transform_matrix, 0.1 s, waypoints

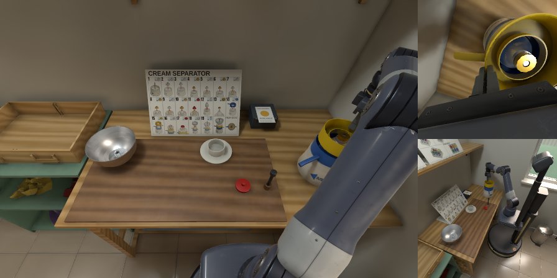R 503 -349 216, 0 0 -100, -68 74 0, 3. Base. Head 0 48. Camera 20 152 680, 67 0 -74, 0 -100 0
matrix: -0.737 -0.676 0.003 0.503 -0.676 0.737 0.004 -0.349 -0.005 0.001 -1.000 0.216; gripper: 0.003
base: 0.000 0.000 0.000
head: 0.003 0.837

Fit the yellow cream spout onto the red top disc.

matrix: -0.737 -0.676 0.002 0.503 -0.676 0.737 0.005 -0.347 -0.005 0.003 -1.000 0.216; gripper: 0.000
head: 0.004 0.837
